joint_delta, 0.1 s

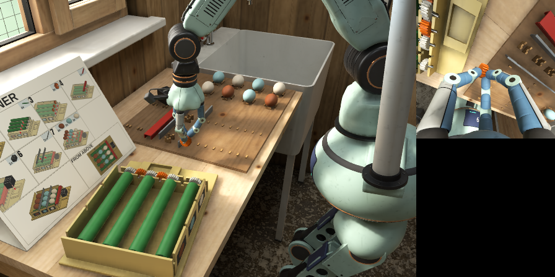R joints -24 23 114 -8 36 115, 397 174 96, 2 -3 -100, 9 -100 3, 7, tips 0 -17 148, 7 4 147, -7 4 146. Torso joints 291. Base. Camera -12 955 650, 34 -77 -55, -91 -41 0

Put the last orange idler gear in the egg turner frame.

R429507488472521576493t500506498i496496497m504496497
